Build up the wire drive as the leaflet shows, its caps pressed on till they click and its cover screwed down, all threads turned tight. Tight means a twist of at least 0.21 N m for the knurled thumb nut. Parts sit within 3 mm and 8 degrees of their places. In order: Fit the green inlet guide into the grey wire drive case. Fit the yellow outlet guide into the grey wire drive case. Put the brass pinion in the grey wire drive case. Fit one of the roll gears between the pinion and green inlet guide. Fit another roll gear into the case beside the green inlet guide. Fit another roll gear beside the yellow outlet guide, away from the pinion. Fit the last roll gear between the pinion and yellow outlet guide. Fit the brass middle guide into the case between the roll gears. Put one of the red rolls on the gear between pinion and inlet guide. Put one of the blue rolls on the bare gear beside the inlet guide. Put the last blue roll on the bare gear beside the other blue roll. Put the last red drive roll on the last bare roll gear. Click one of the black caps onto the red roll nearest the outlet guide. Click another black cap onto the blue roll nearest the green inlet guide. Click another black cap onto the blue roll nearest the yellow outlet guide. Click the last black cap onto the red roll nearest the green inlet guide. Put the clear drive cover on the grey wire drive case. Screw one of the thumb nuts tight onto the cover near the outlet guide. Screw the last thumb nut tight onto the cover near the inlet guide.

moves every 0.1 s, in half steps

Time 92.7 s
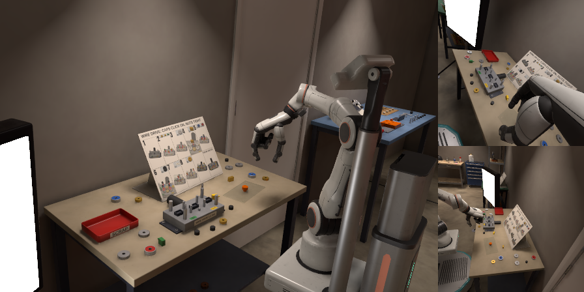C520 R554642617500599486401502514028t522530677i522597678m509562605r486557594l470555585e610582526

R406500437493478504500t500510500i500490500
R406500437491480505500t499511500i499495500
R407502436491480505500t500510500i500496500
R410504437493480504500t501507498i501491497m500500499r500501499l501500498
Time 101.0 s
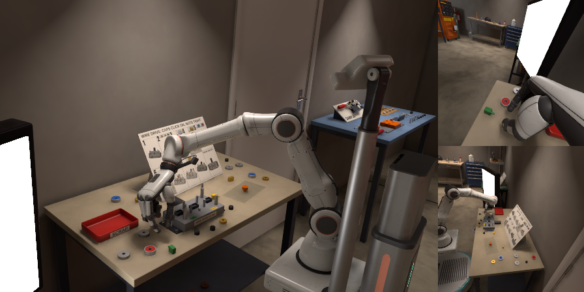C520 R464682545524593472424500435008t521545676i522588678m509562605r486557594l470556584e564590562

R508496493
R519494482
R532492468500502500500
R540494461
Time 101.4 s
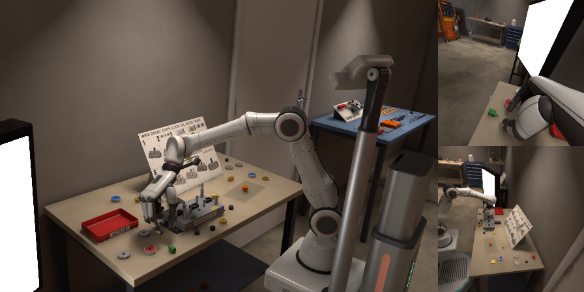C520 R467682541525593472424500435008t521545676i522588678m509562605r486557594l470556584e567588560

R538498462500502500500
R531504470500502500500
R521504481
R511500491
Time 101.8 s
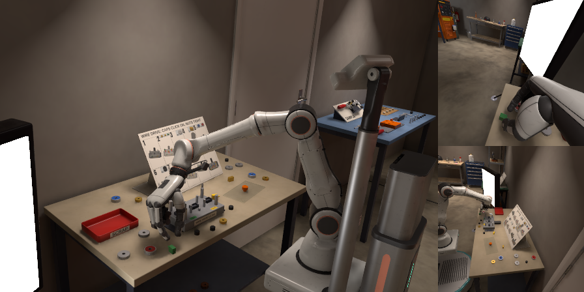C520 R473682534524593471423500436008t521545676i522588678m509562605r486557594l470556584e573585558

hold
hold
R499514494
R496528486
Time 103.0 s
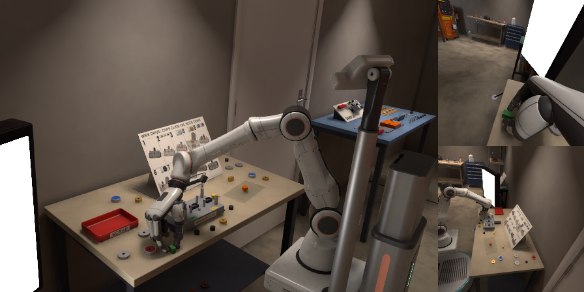C520 R473693531524593471423500436008t522546676i522588678m509562605r486557594l470556584e569587558

hold
Rt499501500i500499500
Rt499503500i500497500
hold
Rt499504500i500496500
Rt499504500i500496500
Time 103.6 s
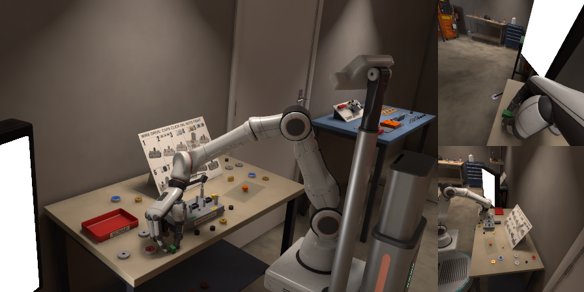C520 R473693532524593472423501436005t522547677i522585678m509562605r486557594l470556584e569587558

Rt499504500i500496500
Rt499505500i501496500
Rt499506499i501496500
Rt499505498i500497499
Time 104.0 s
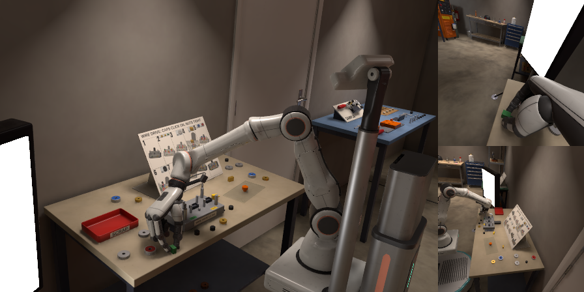C520 R473693532524593472423501436002t523549677i523581678m509562605r486557594l470556584e569587558

Rt499511496i501490496m500500496r500501497l500500497
Rt500518494i502484494r500500496l501500496
Rt501519494i503483494m500500495r500500496
Rm500500495r500500496l501501496
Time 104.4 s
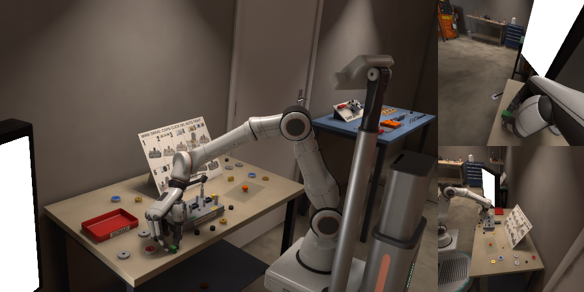C520 R473693532524593472423501436000t523550676i523579678m509562601r486557590l470556581e569587558

Rr500500496
Rm500500496r500500496l501501497
Rm500500496r499501496l500501497
hold
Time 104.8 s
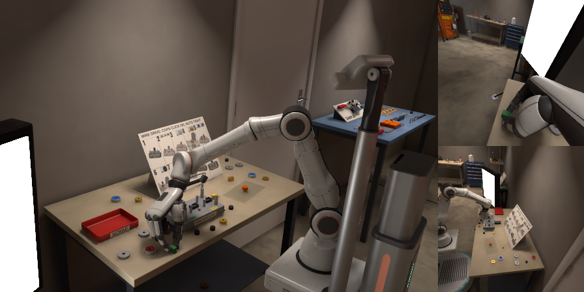C520 R473693532524593472423501436000t523550676i523579678m509562597r486557586l470557577e569587558

Rm500500496r500501496l500501497
R503492501m500500496l500501497
R503480501498504501500m500500496r500501497
R501464502498512501500t501516495i502486495m500501497r499502498l500501498
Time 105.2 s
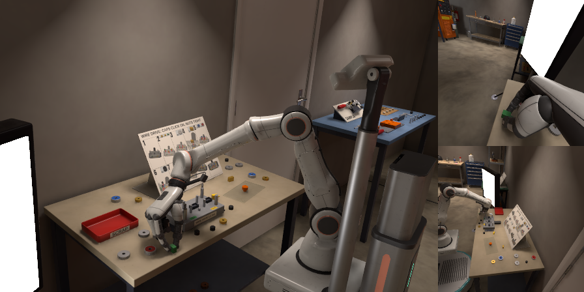C520 R473691531524593471422500437000t522550676i523580678m509563591r486558581l469559573e570586558

R501450506500522500500t500510497i501492497m500501497
R499432514501532502500t500509498i501493498m500501498r499502499
R499418522501540502500t500511497i501491497
R494410534500546500500t501513496i502488496
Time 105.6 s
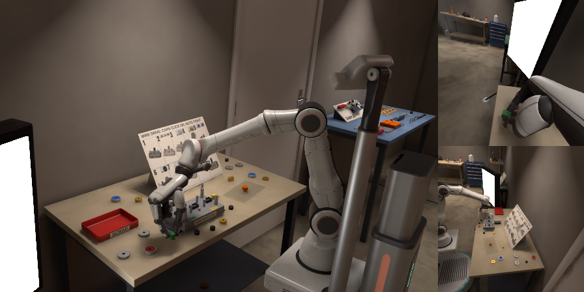C520 R472678534516593466410500456001t522550676i523581678m509564589r485560580l469559572e583582555

R491412544500550500500t501514496i502486495
R490420559500550500500t502516495i503484494
R493430571501550502500t502517494i503482493
R497446583503550501500
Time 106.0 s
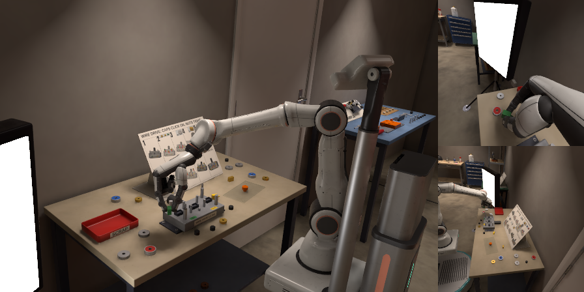C520 R469661546503592462400500493000t522551676i523580678m509564589r485560580l469559572e597579553

R506464589502548499500
R515486593502550499500i503483494
R524508593502550499500
R533536580503550501500
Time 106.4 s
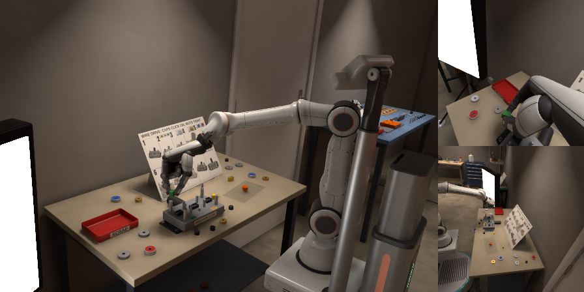C520 R470657565489592463405500530000t522551676i523580678m509564589r485560580l469559572e606579550

R534560566504550500500
R528570544503544498500
R520570526503538498500
R511560512503530498500
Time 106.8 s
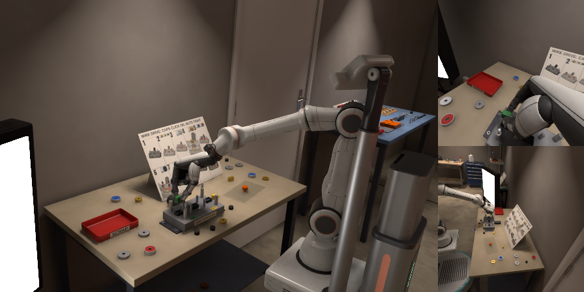C520 R475671576477592469420501560000t522551676i523580678m509564589r485560580l469559572e611579549

R507546505502522499500
R504526502502512499500
Rt502515496i502485495r500501499
Rt502513496i502487495
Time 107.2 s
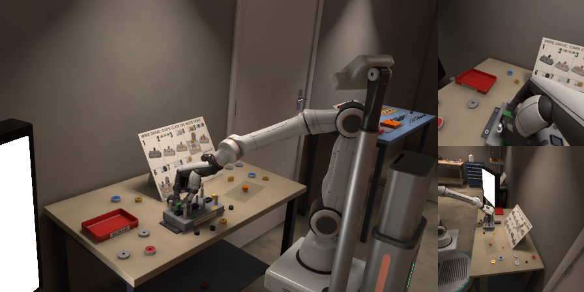C520 R476677577474592472427500568000t522551676i523580678m509564589r485561580l469559572e611579549

Rt501507498i501492497
R500500500502500499500i501493497
Ri501493498
R503502501502502499500
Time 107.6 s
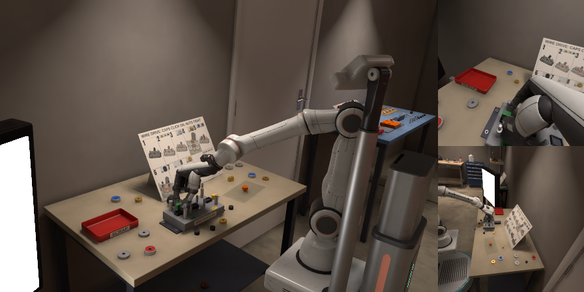C520 R476677577475593473427500568001t522550676i523581678m509564589r486561579l469559572e611579549

R505508501503506498500
R505512501503508498500
R503510501502506499500
R500508500
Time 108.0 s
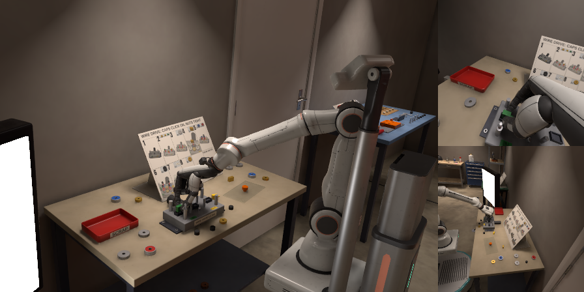C520 R476679577475594475430500571001t522550676i523581678m509564588r486561579l469559572e611579549

R500508500
R503506501
R503502501
R503500501
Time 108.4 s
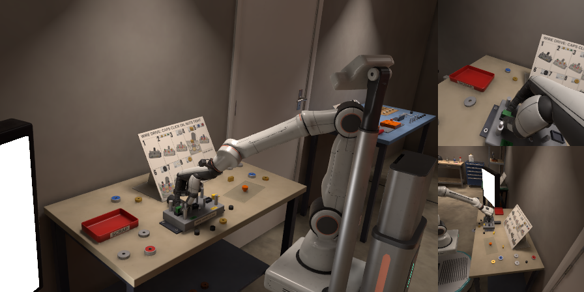C520 R476681577475594476430500572001t522550676i523581678m509564588r486561579l469559572e610579550

hold
hold
Rt501506499i501493498
Rt500502499i500498499
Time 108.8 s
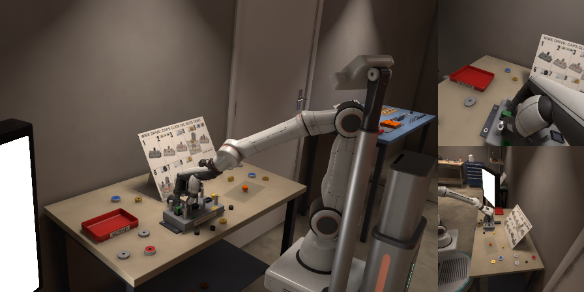C520 R476681577475594476430500571001t522550676i523581678m509564588r486561579l469559572e610579550

Rt500499500i500501500
Rt500499500i500501500
Rt500498500i500502500
Rt500498500i499502500
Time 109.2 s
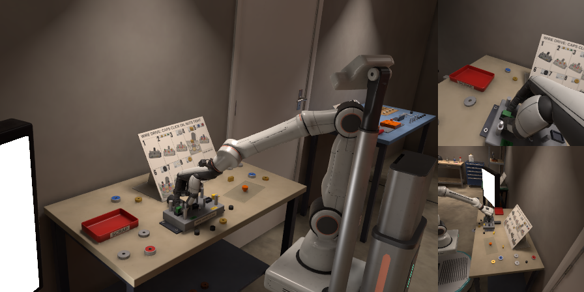C520 R476681577475594476430500572004t522548676i523583678m509564588r486561579l469559572e610579550

Rt500496500i499504500
Rt500498500i499504500m500500503r500499502l500499502
Ri500504500m500499507r500498506l501498505
Ri500502500m500496508r500498505l500498504
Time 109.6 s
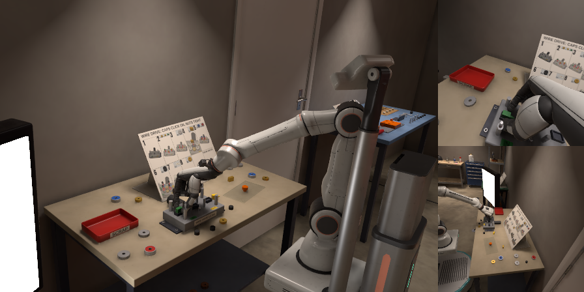C520 R476681577475594476430500572009t522545676i522588678m509563593r486559583l469558575e610579550

Rt500499500m500500507r500498509l501498507
R503482501500506500500m500501506r500500506
R504466500501512497500m499501506r500500505l501500504
R510462501503524494500m499500503r500500503l501500502
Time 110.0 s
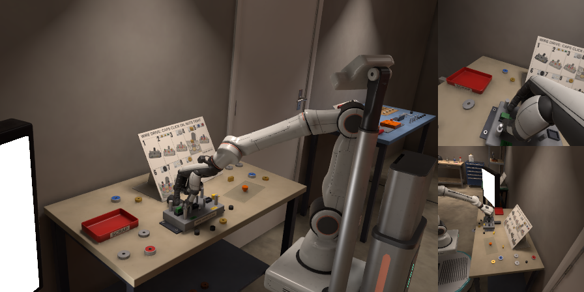C520 R477676577474594478435500576009t522545676i522588678m509562601r486558590l469556581e612579549

R515470503505534493500m500500503l500500502
R521474504505542493500m500500503r500499502l500500502
R526476508506548490500r500499502l500500502
R529478511505552488500m500500502
